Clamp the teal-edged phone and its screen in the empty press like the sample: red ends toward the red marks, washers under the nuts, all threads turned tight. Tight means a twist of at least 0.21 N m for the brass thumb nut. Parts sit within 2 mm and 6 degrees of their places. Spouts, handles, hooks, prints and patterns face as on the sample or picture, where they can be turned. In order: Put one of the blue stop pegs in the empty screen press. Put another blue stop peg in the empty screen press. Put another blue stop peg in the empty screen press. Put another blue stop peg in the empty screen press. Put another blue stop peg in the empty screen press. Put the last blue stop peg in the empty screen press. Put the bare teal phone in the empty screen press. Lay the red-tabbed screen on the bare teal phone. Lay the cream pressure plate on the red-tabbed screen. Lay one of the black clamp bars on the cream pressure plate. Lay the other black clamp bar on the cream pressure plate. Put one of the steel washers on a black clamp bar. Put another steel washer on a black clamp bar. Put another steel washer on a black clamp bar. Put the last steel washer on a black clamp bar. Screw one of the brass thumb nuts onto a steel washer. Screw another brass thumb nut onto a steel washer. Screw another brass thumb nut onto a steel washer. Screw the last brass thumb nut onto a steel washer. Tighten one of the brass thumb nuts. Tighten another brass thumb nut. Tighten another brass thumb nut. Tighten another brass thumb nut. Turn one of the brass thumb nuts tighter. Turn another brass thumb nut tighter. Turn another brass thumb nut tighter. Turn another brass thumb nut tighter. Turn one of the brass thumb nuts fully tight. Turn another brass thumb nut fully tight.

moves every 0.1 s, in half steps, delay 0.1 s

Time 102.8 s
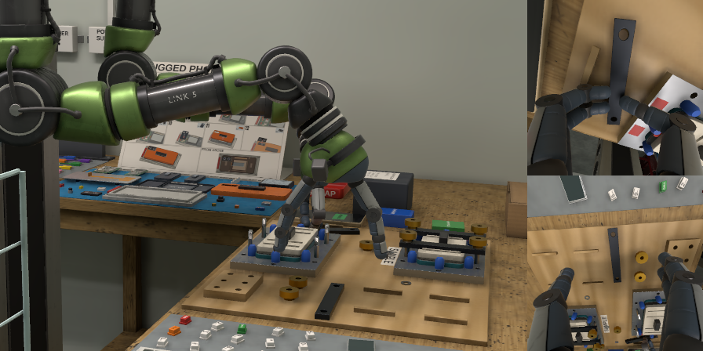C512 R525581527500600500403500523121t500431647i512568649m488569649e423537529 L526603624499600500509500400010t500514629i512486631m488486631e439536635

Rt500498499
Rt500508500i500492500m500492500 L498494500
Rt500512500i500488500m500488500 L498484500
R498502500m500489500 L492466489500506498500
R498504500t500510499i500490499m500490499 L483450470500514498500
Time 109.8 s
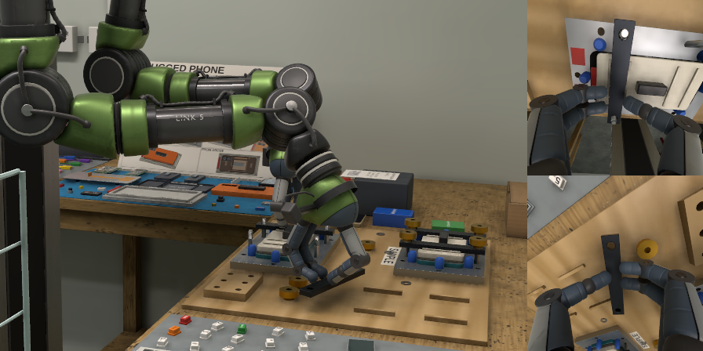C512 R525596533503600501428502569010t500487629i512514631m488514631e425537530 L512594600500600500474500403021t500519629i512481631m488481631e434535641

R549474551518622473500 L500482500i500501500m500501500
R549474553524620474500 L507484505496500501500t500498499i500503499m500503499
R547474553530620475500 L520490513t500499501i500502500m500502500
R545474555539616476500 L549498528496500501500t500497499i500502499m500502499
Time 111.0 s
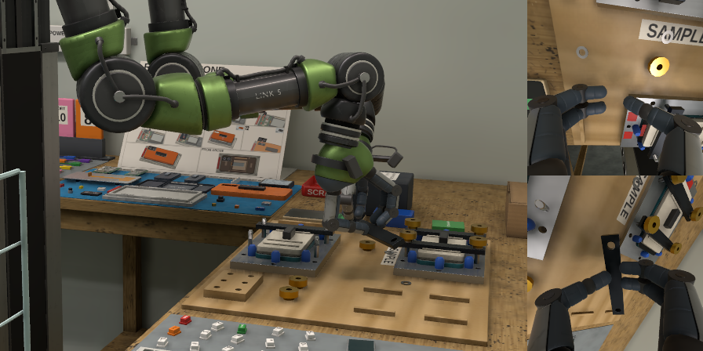C512 R544584561545589511586453523010t500486629i512514631m488514631e450532537 L544595618498600495474495404020t500519629i512481631m488482630e463536636

R465474544553608530500 L560504535
R454474540548610535500 L531502519
R443474538545612537500
R436474533537612541500
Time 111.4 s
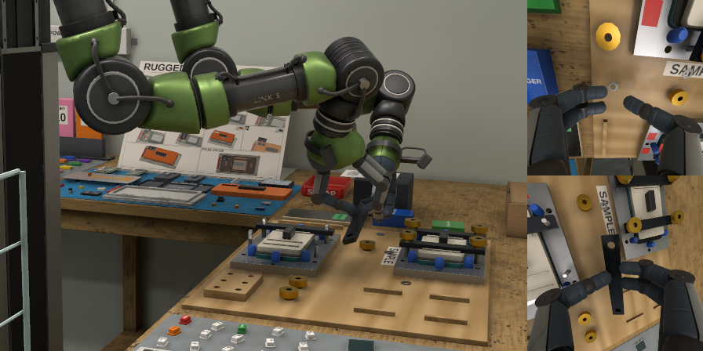C512 R539580569539591512584470455010t500486629i512514631m488514631e448533535 L556597625498600495474495404020t500519629i512482630m488482630e476533638

R432474529531614542500
R429474526523616543500
R427478522515616544500 L500498498
R433492521510608539500
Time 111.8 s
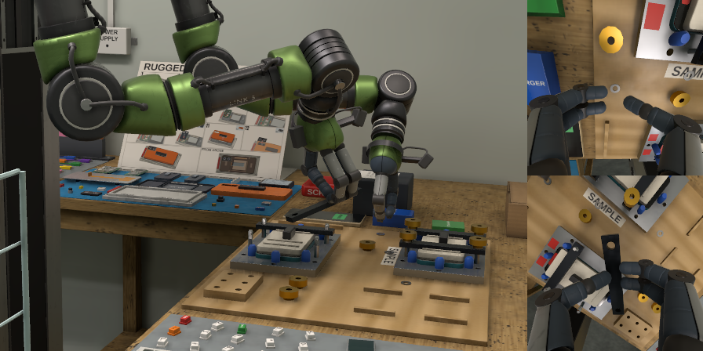C512 R529576574524597508540498408010t500486629i512514631m488514631e439535533 L557597625499600495474495404020t500519629i512482630m488482630e476533638

R442512518505596532500
R453544510500570524500
R464566502497544519500
R475570496496522513500t500511493m500492497
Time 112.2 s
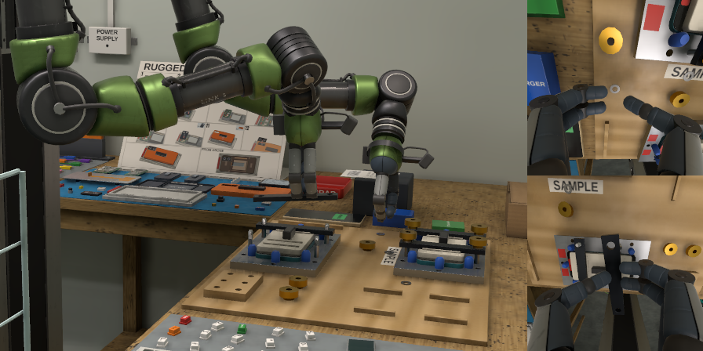C512 R518577577507600503484504401010t500486629i512514631m488514631e431536532 L557597625499600495474495404020t500519629i512482630m488482630e477533638

R483558495497510509500
R489536496
hold
hold
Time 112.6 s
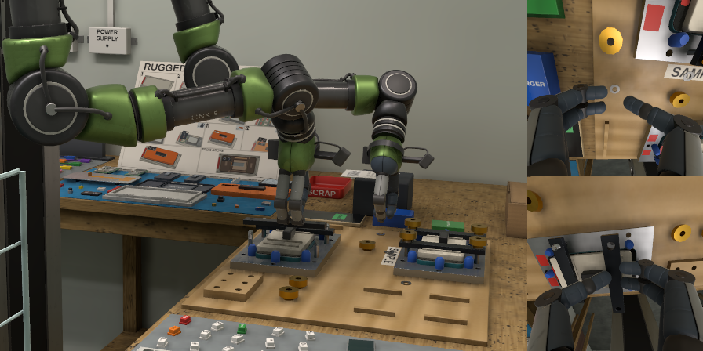C512 R515588577500600501474501403010t500487629i512514631m488514631e429537531 L557597625499600495474495404020t500519629i512482630m488482630e477533638

hold
hold
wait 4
R498506498498500500500 L496508499
R500516498 L496518499
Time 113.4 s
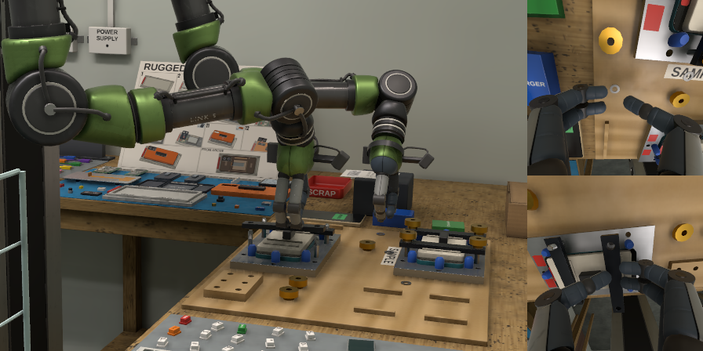C512 R515588577500600501474501403010t500487629i512514631m488514631e428537531 L557597625499600495474495404020t500519629i512482630m488482630e477533638

R500522498 L496530499
R500524498500502500500 L496534499
R498524498 L498530498
R498520498 L498524498
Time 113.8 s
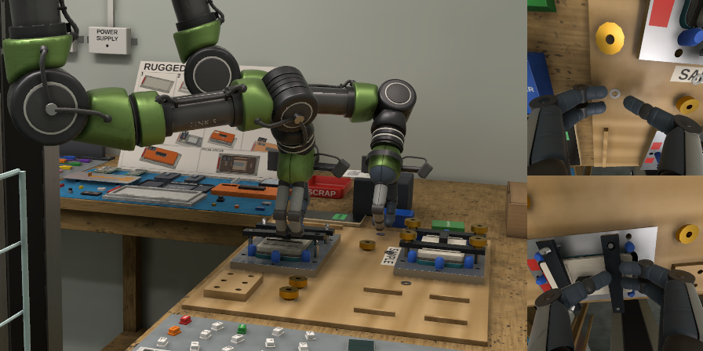C512 R515592577500600500474500404010t500487629i512514631m488514631e429537531 L557602625498600495474495404020t500519629i512482630m488482630e477533638

R498514498t500511492i500492496m500492495
hold
hold
hold
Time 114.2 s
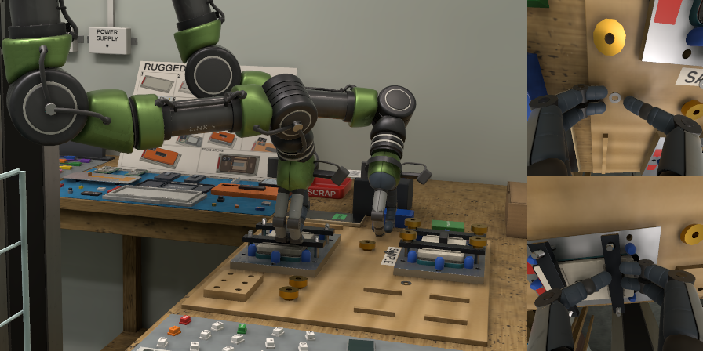C512 R515594577500600500473500404010t500487629i512514631m488514631e429537531 L557604625499600495474495404020t500519629i512482630m488482630e477533638

Li500499500
hold
Rt500506497i500496498m500496498 Lt500495500i500505500m500505500
Rt500501500i500499500m500499500 Li500504500
Rt500498500i500502500m500502500 Li500505500
Rt500497500i500503500m500503500 Lt500495500i500505500m500505500
Rt500495500i500505500m500505500 Lt500495500m500505500
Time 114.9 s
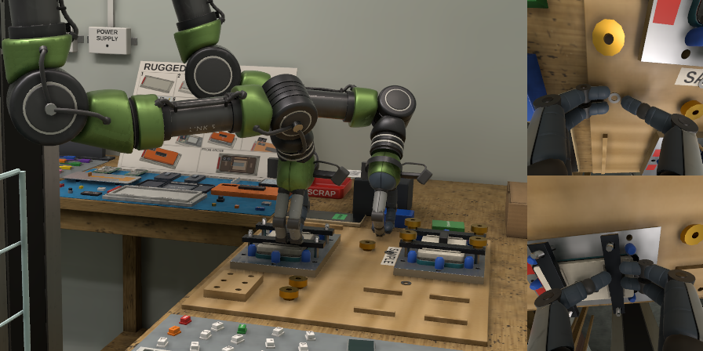C512 R515594576500600500473500404011t500486629i512514631m488514631e429537531 L557604625499600495474495404013t500516629i512486630m488486630e477533638

Rt500494500i500505500m500505500 Li500505500
Lt500495500i500505500m500505500
Lt500495500i500505500m500505500
Rt500499501 Li500505500
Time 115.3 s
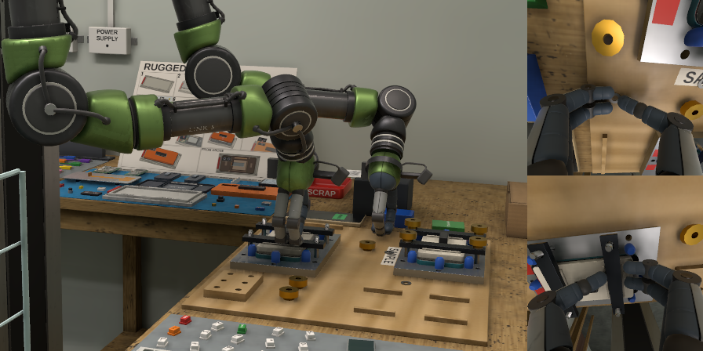C512 R515595576500600500473500404022t500480629i512519631m488519631e429537531 L557604625499600495474495404003t500512629i512491630m488491630e477533638

Lt500499500i500500499m500500499
Lt500498498i500500499m500501498
Lt500495497i500503498m500504498
hold
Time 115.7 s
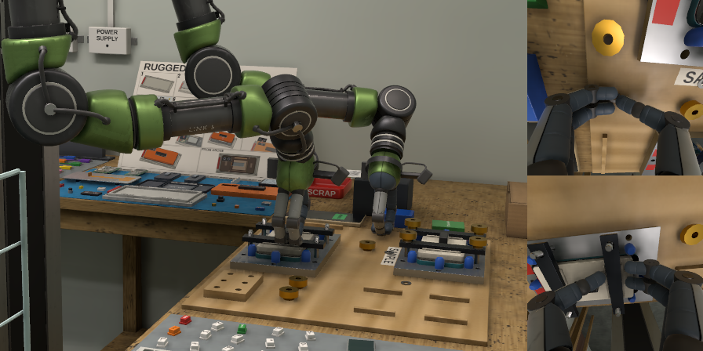C512 R515595576500600500473500404024t500479630i512520631m488520631e429537531 L557604625499600495474495404000t500509629i512494630m488493630e477533638

hold
hold
Lt500498499
Li500501500
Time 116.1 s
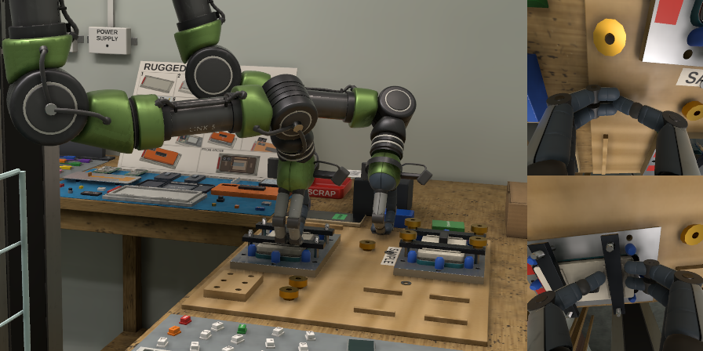C512 R515595577500600500473500404024t500479630i512520631m488520631e429537531 L557604625499600495474495404000t500506627i512497628m488496629e477533638

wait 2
L498494500t500501500i500498501m500499500
L498488500t500503501i500496501m500496501
Lt500513502i500489501m500489501
Li500487502m500487502
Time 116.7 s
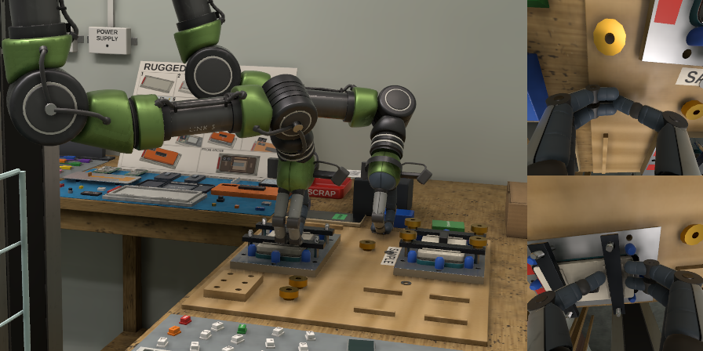C512 R515595576500600500473500404024t500479630i512520631m488520631e428537531 L557604625499600495474495404000t500507628i512495629m488495629e477533638

Li500489501m500489501
hold
hold
hold
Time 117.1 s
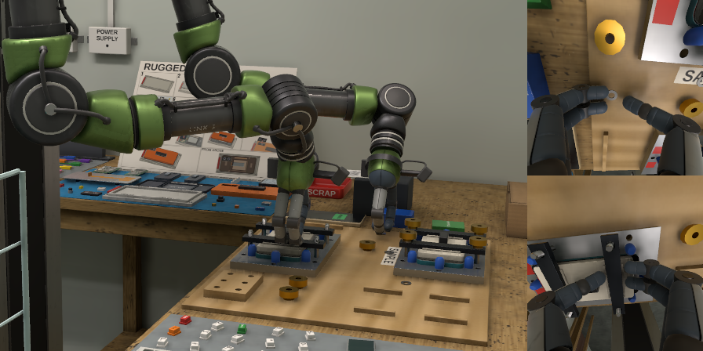C512 R515595576500600500473500404024t500479630i512520631m488520631e428537531 L557603625499600495474495404018t500519629i512483631m488483631e477533638

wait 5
L498500502
L501502506498500498500
L501506506
L501508504
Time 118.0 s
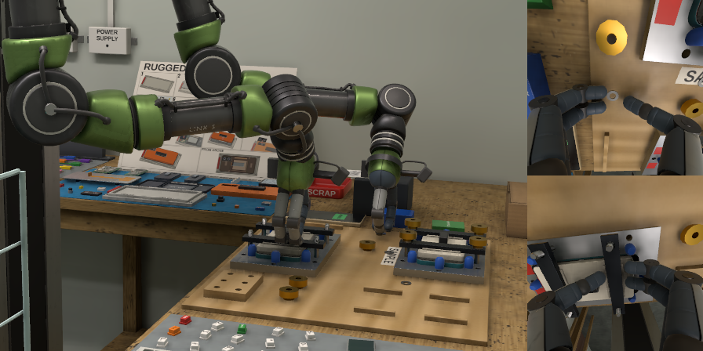C512 R515595576500600500473500404024t500479630i512520631m488520631e428537531 L557603625499600495474495404020t500519629i512482630m488482631e477533638

hold
hold
hold
Lt500495500i500505500m500504500
hold
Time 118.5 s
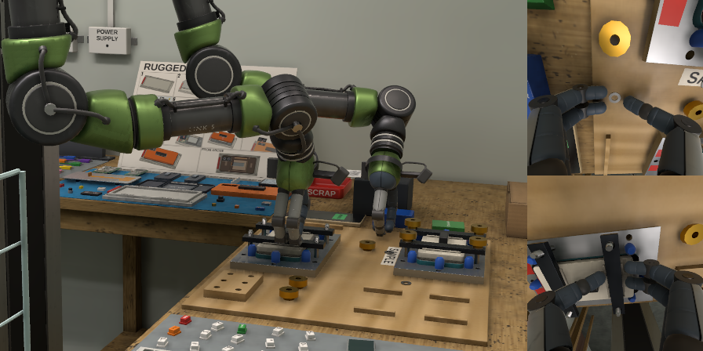C512 R515594576500600500473500404024t500479630i512520631m488520631e428537531 L557604626499600494474494404020t500519629i512482630m488482630e478533638

hold
Lt500495500i500505500m500504500
Lt500495500i500505500m500504500
Lt500495500m500504500
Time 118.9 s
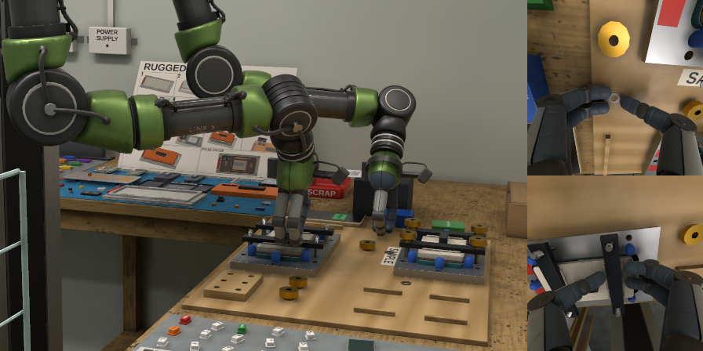C512 R515595576500600500473500404024t500479630i512520631m488520631e429537531 L557604626499600494474494404010t500514629i512488630m488487630e478533638

Lt500495500i500505500m500504500
Lt500495500i500505500m500504500
Lt500495500m500504500
Lt500499500i500499500m500500501
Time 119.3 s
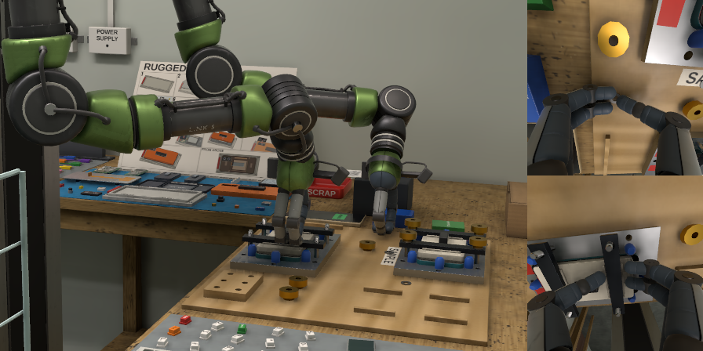C512 R515594576500600500473500404024t500479630i512520631m488520631e429537531 L557604626499600494474494404001t500510630i512493630m488490631e478533638

Lt500497498i500501499m500502499
Lt500495497i500503498m500503498
Lm500504498
hold
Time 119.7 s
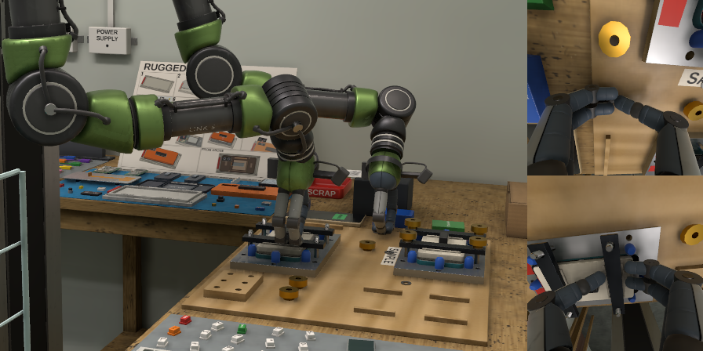C512 R515595576500600500473500404024t500479630i512520631m488520631e429537531 L557604626499600494474494404000t500506628i512496629m488493630e478533638

Li500502500
hold
hold
R498488500 Lt500499499i500500501
R500476498502500500500i500499499m500499499 Lt500503501i500496501m500497501
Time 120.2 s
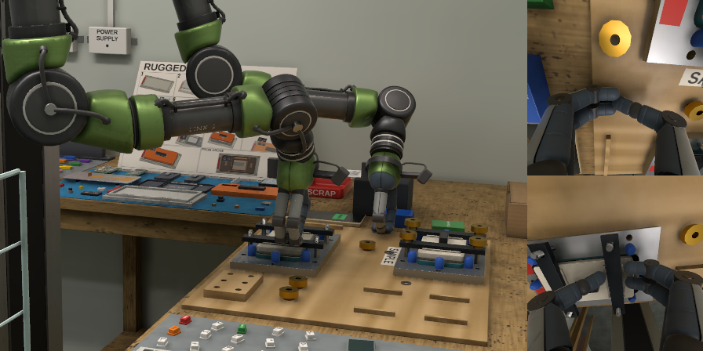C512 R515594576500600500473500404024t500479630i512520631m488520631e428537531 L557604626499600494474494404000t500505628i512497629m488495629e478533638

R509470494504506499500t500503499i500498499m500497499 L498498500t500508502i500491502m500493502
R522476486504514499500t500501500i500499500m500499500 Lt500509502i500490502m500491502
R548488474504532497500t500502499i500498500m500498500 Lt500509501i500490502m500493501
R573500460504546497500t500500501i500499500m500499500 Lt500506501i500492502
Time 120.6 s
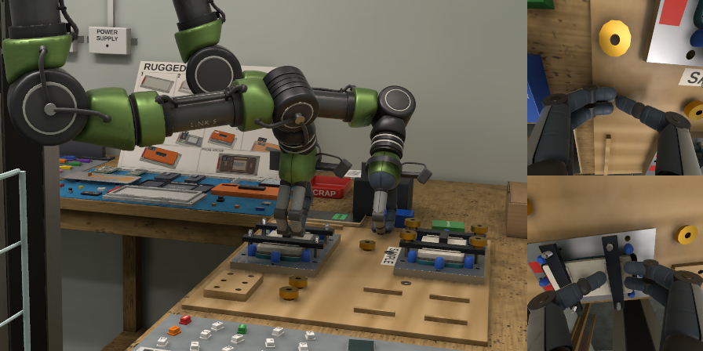C512 R516591576500600501470501405021t500481629i512519630m488518631e429537531 L557604626499600494474494404003t500511629i512491629m488490630e478533638

R597510448504562497500t500500501m500499500 L498498498t500504501i500493502m500497501
R612516439504570497500t500500501m500501500 L498496498t500501500i500494502m500498500
R621518436502576498500 L498488500t500499500m500499500
R621518436501576496500t500500499 L498482500500498500500t500502500i500492502m500496500
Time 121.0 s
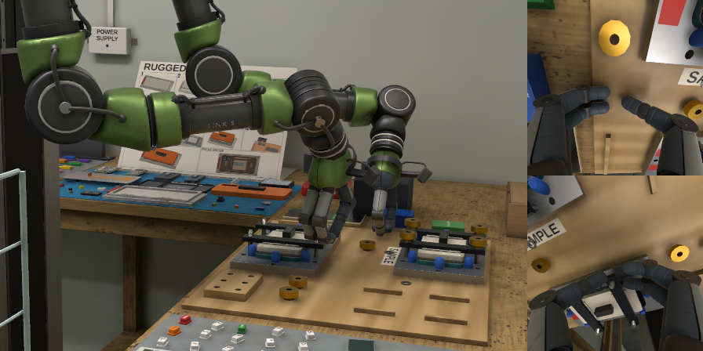C512 R529591569502600503447503416020t500481630i512518630m488518631e436536532 L557604626499600494474494404014t500517630i512485630m488486631e477533638

R612516441499570496500 L500476500500490500500i500496500
R597514448499562496500 L500476500500480500500t500503500i500500499m500497500
R573512462500548498500m500499500 L498480500500460500500
R548510472500532498500 L498484500500440500500
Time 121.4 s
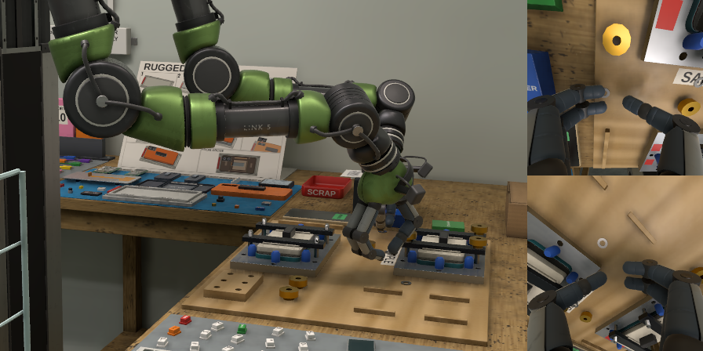C512 R551595558504600503414505449021t500481629i512518630m488519631e448533533 L557601626499600495478494403020t500518630i512479631m488482631e476533638

R524506486500518498500 L496488501500424500500
L498490500500414500500i500501500
L496490501500410500500
L498492500500410500500
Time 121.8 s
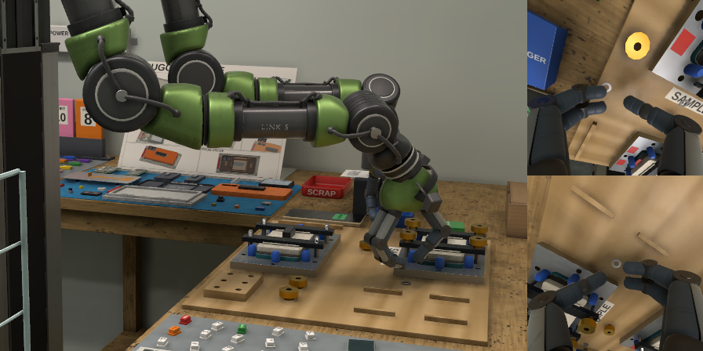C512 R557596555505600502408505462020t500481629i512518630m488518631e453532534 L557599626501600495517495402020t500519630i512481630m488482631e468535638

R498500498 L498492502500410500500
L498492502500410498500
L498492502500412498500
L498492500500418498500
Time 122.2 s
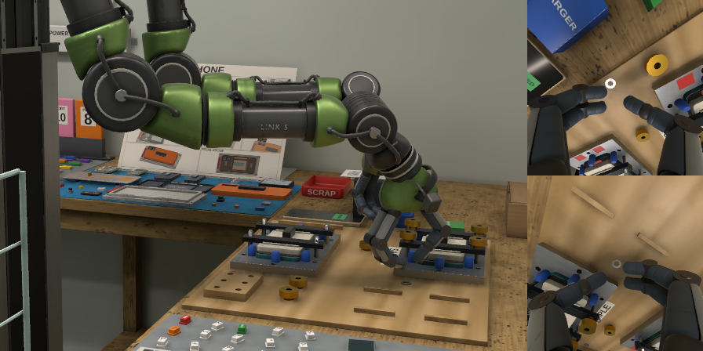C512 R557597555505600502408505462020t500481629i512518630m488518631e453532534 L557598627503600496565495424020t500519630i512482630m488482631e458536637

L500494498500436498500
L498496498500456498500
L500496498500474498500
L498498500500488500500
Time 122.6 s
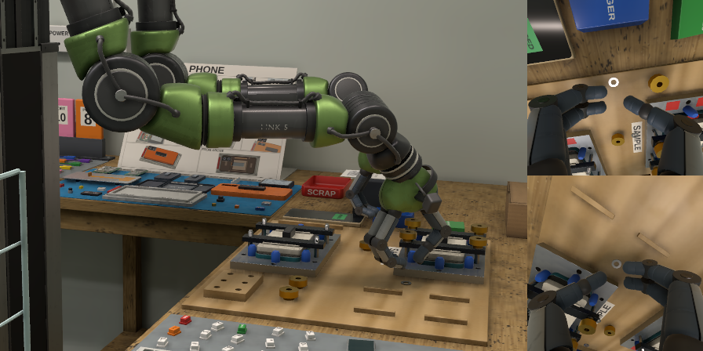C512 R557596555505600502408505462020t500481629i512518630m488518631e453532534 L557597627504600497588495453020t500519630i512482630m488482631e453537636

hold
hold
hold
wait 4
L501506504
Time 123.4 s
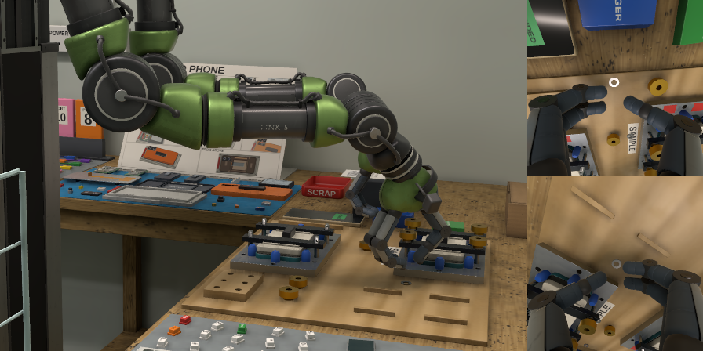C512 R557597555505600502408505462020t500481629i512518630m488518631e453532534 L557597627505600497592495460020t500519630i512482630m488482631e452537636

L502516510
L502528514
L502534512
L499532508
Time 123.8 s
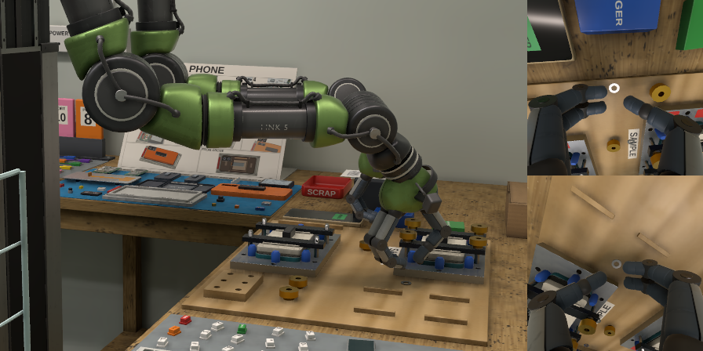C512 R557597555505600502408505462020t500481629i512518630m488518631e453532534 L558600629505600497592495460020t500519630i512482630m488482631e453537636

L501524504
L498514500
hold
hold
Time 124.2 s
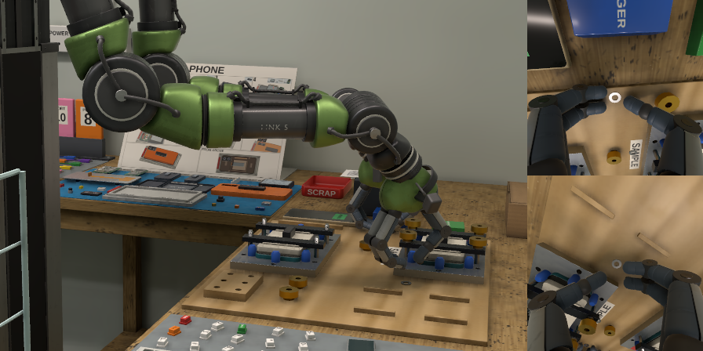C512 R557597555505600502408505462020t500481629i512518630m488518631e453532534 L558604629505600497592495460020t500519630i512482630m488482631e454537636

hold
Lt500495500i500505500m500505500
hold
Lt500495500
Lt500495500i500505500m500505500
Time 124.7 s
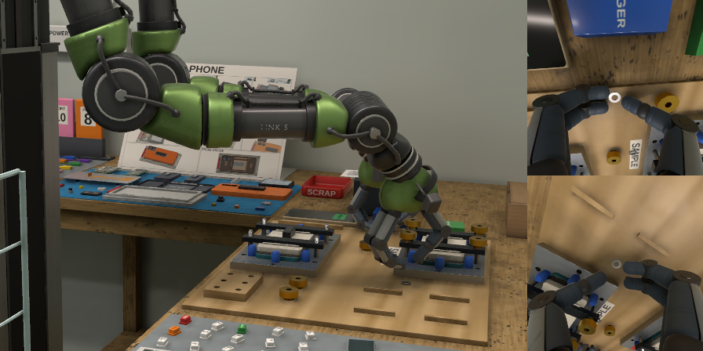C512 R557597555505600502408505462020t500481629i512518630m488518631e453532534 L558604629505600497592494460013t500516630i512486630m488486630e454537636

Lt500495500i500505500m500505500
Lt500495500i500505500m500505500
Lt500495500i500505500m500505500
L496502501t500495500i500505500m500505500
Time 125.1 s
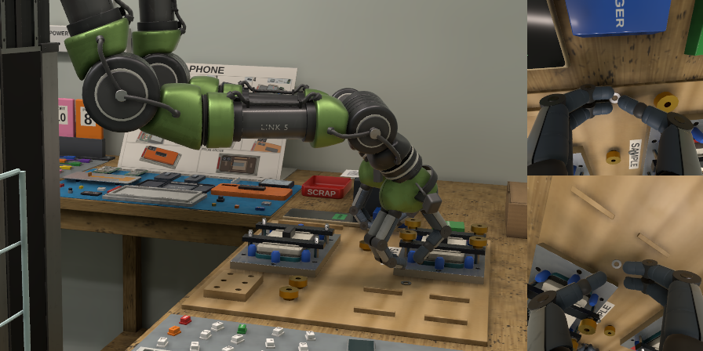C512 R557597555505600502408505462020t500481629i512518630m488518631e453532534 L558604629505600497592494460004t500512630i512491630m488491630e454537636

Lt500495500i500505500m500505500
Lt500498499i500501499m500501499
Lt500496496i500502497m500503497
Lt500495496i500503497
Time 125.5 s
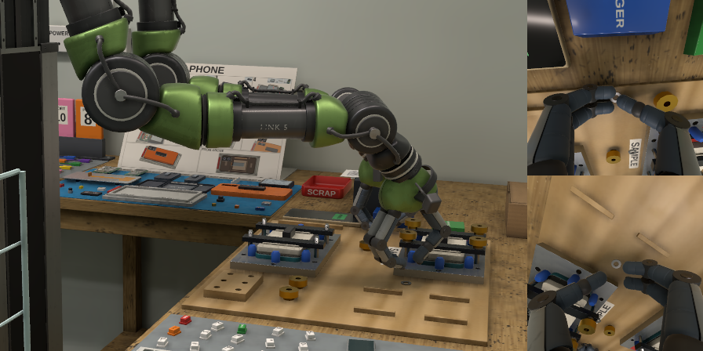C512 R557597555505600502408505462020t500481629i512518630m488518631e453532534 L558604629505600497592494460001t500511630i512492631m488492632e454537636

hold
hold
L496492501
L492484499500502502500
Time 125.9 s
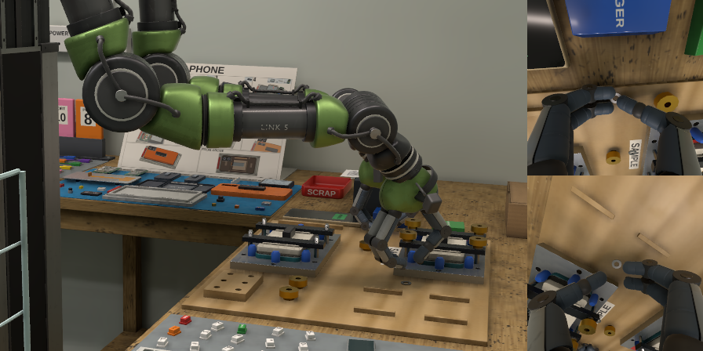C512 R557597555505600502408505462020t500481629i512518630m488518631e453532534 L558604629505600497592494460002t500511629i512492630m488492631e454537636

L478474491500506500500
L458472480500512500500
L427470465500518500500
L405472453500524500500
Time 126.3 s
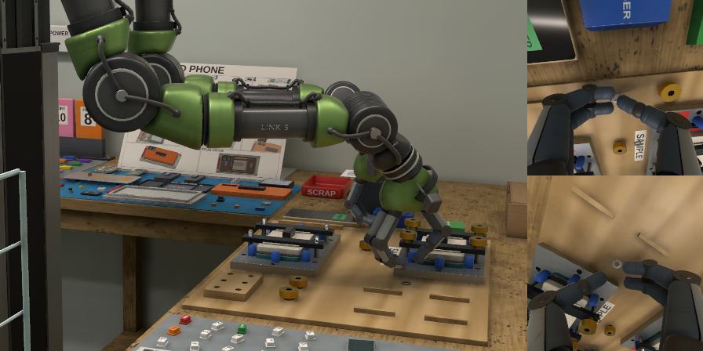C512 R557597555505600502408505462020t500481629i512518630m488518631e453532534 L554600628505600497590495456002t500511629i512492630m488492631e451537636

L388472445500528500500
L381472442500530500500
L379472441500532500500
L381472440500532500500
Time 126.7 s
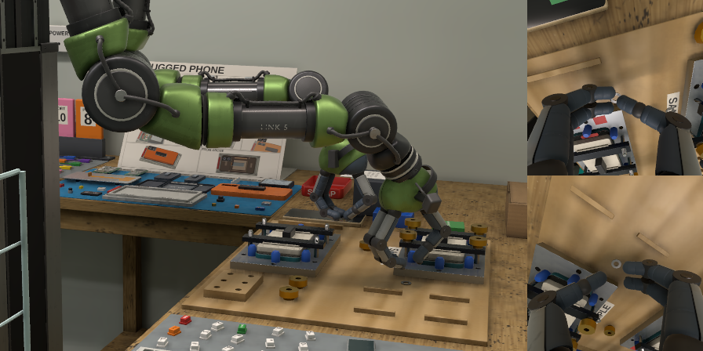C512 R557596555505600502408505462020t500481629i512518630m488518631e453532534 L536596619504600497582495443002t500511629i512492630m488492631e435535637

L381472442500532500500
L381472442498530502500
L386474446498530502500
L395480450498526500500
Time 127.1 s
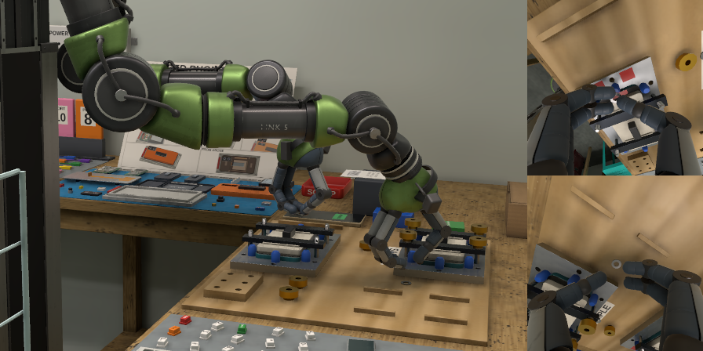C512 R557597555505600502408505462020t500481629i512518630m488518631e453532534 L516591609504600497570495429002t500511629i512492630m488492631e420531643

L419490463498520500500
L445500474500514500500
L471504486
hold
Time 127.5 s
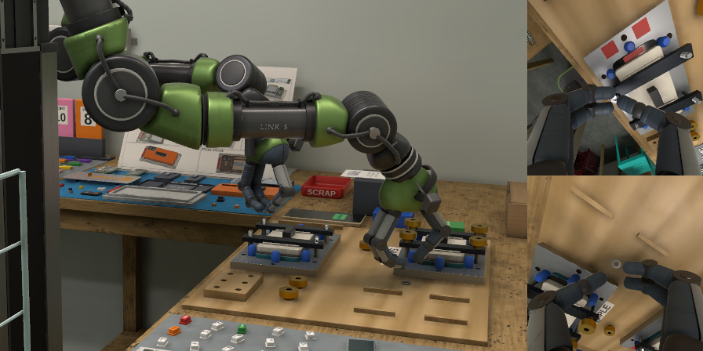C512 R557596555505600502408505462020t500481629i512518630m488518631e453532534 L504590603504600496561495421002t500511629i512492630m488492631e412527653

hold
hold
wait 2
L498498498
hold
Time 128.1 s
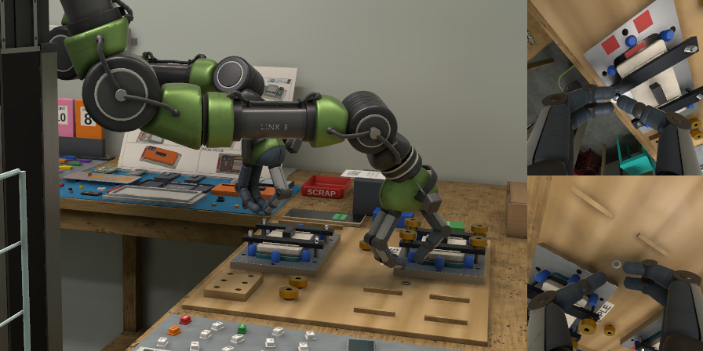C512 R557596555505600502408505462020t500481629i512518630m488518631e453532534 L503590602503600496561495421002t500511629i512492630m488492631e412526654

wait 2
R498508500 L498506500
R496518501 L498514498500502500500
R496530501 L498520498
R498534500500500500500 L500520498
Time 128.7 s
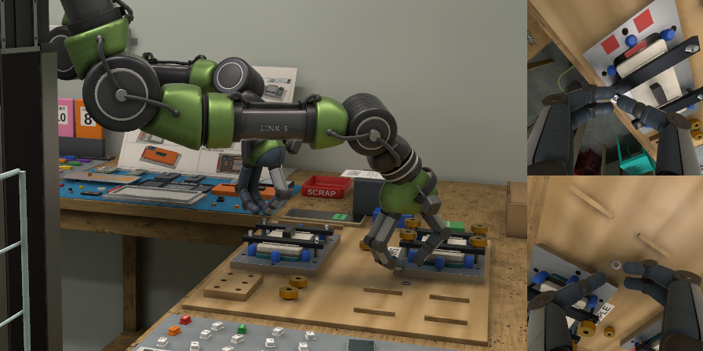C512 R557598555505600502408505462020t500481629i512518630m488518631e453532534 L503591602503600496560495420002t500511629i512492630m488492631e412526654

R498532500 L498514500
R500524500 L498508500m500503499
Lt500498499i500502499m500501500
hold
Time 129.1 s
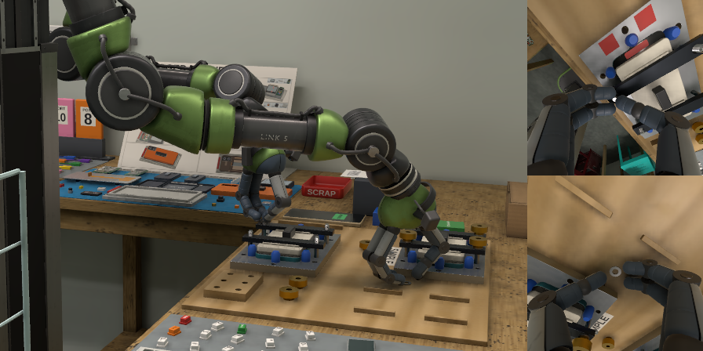C512 R557603555504600502408505462020t500481629i512518630m488518631e454531534 L503593602503600496560495420000t500509629i512492630m488495629e413527654

Lt500498499
Rt500504500i500496500m500496500 Lt500497499i500503499
Rt500505500i500495500m500495500 Lt500497498
Lt500496498m500501500
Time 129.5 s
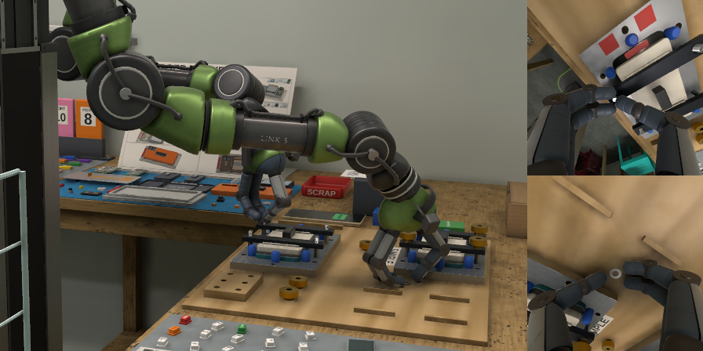C512 R557604555505600502408505462020t500481629i512518630m488518631e455531534 L503593602503600496560495420000t500509629i512492630m488495629e413527654

Rt500505500i500495500m500495500
Rt500505500i500495500m500495500
Ri500495500m500495500
Rt500505500i500495500m500495500
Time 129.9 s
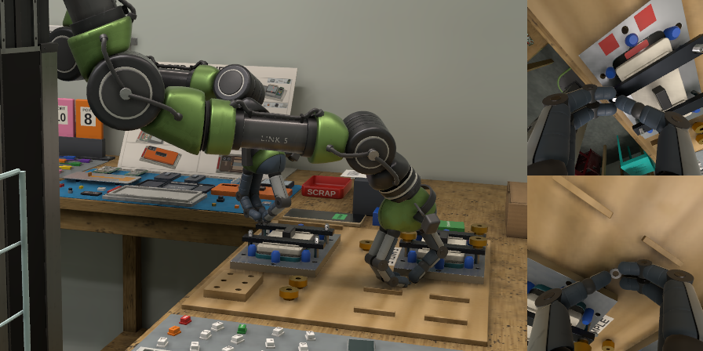C512 R557604555505600502408505462007t500487629i512511630m488512631e455531534 L503593602503600496560495420000t500509629i512492630m488496629e413527654

R496500499t500505500i500495500m500495500
Rt500502500i500498500m500498500
Rt500502498i500499498m500499498
Rt500504496i500497497m500497497
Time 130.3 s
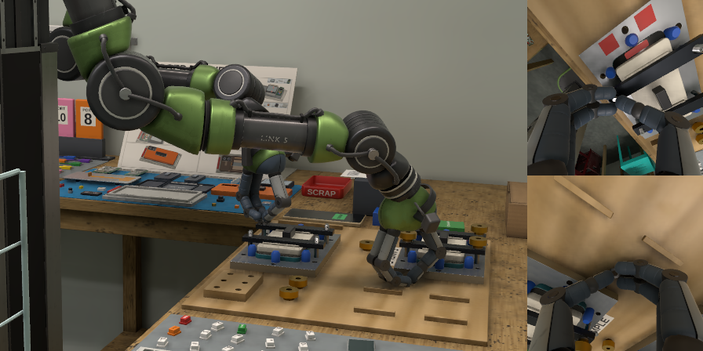C512 R557604555505600502408505462002t500490630i512508632m488508632e455531534 L503593602503600496560495420000t500509629i512492630m488496629e413527654

Rt500505496
hold
R498500500
hold
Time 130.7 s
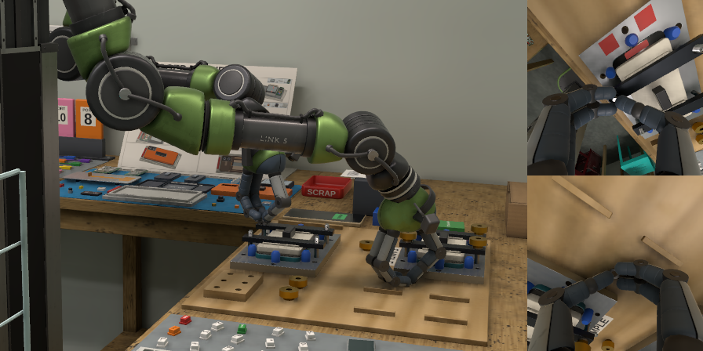C512 R557604555505600502408505462002t500489629i512508630m488508630e454531534 L503593602503600496560495420000t500509629i512492630m488496629e413527654

R498494500 Lt500498499i500502499
R498486500 L498500500t500499500i500501500
R487474506500498500500 L498498500t500502500i500498500m500498500
R470466517500494500500 Lt500503500i500497500m500497500
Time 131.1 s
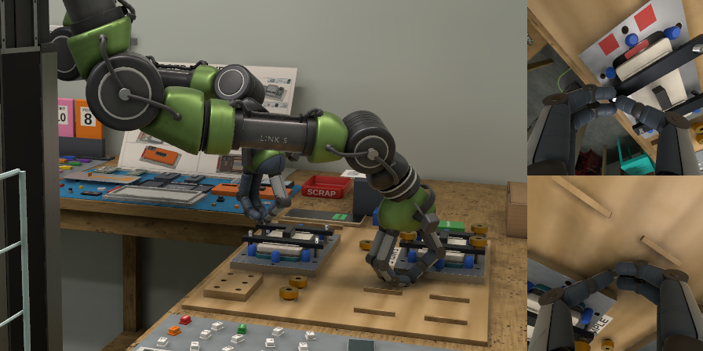C512 R557603555505600502408505462002t500489629i512508630m488508630e454531534 L503593602503600496560495420000t500509629i512492630m488496629e413527654

R444462531500488500500 Lt500505500i500495500m500495500
R420460545500482500500 Lt500508500i500493500m500490500
R404458556500478500500 Li500494500m500491501
R395458562500476500500 L498496498t500504500
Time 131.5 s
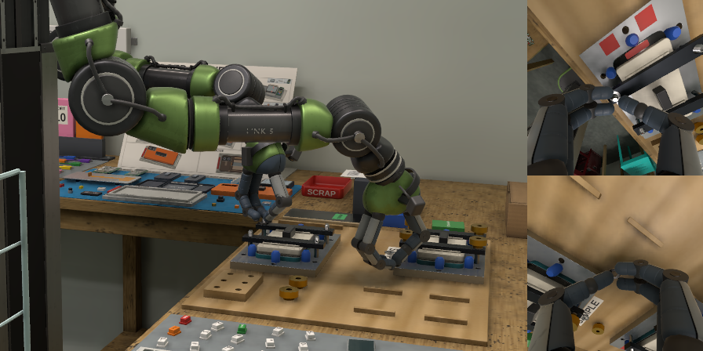C512 R550598559505600502410505457002t500490629i512508630m488508630e447534534 L503593602503600496560495420007t500514629i512488630m488491629e413527654

R395462562500476500500 L498490500m500496501
R398466559500478502500 L498482500t500500501m500498501
R415476548500480502500 L506478501t500502501i500498500m500497501
R437488537502486502500 L523478502
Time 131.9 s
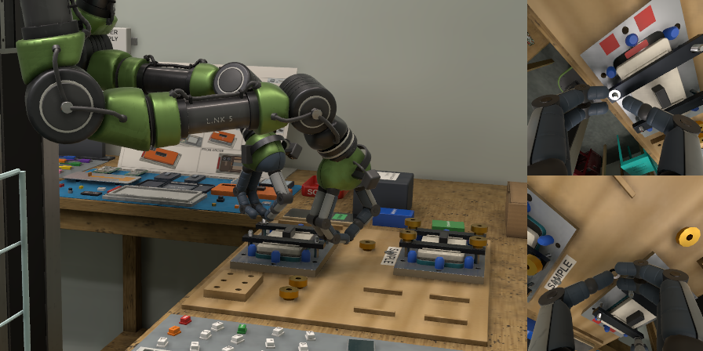C512 R532591569505600502417505445002t500490629i512508630m488508630e433536532 L503592602503600496560495420016t500518629i512484630m488484630e413527654

R461498523502492500500 L551482504t500501500
L588486508
R492500503500498500500 L617492511
L636496512
